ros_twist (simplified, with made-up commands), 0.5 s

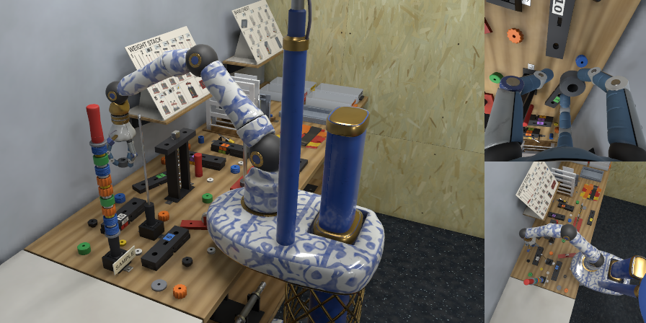R 602 -4 199, 2 0 -100, 96 -27 2, 42, tips 0 -29 147, 25 15 147, -26 15 147. Base. Camera -401 1126 955, 39 -80 -46, -90 -44 0

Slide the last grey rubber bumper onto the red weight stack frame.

twist: {linear: {x: -0.127, y: -0.148, z: 0.183}, angular: {x: -0.01, y: 0.00, z: 0.31}}
gripper: {position: 0.028}
thumb: {thumb_x: 0.000, thumb_y: 0.000, thumb_z: 0.000}
index: {index_x: 0.000, index_y: 0.000, index_z: 0.000}
middle: {middle_x: 0.002, middle_y: 0.000, middle_z: -0.001}
cmd_vel: {linear: {x: 0.000, y: 0.000}, angular: {z: 0.000}}
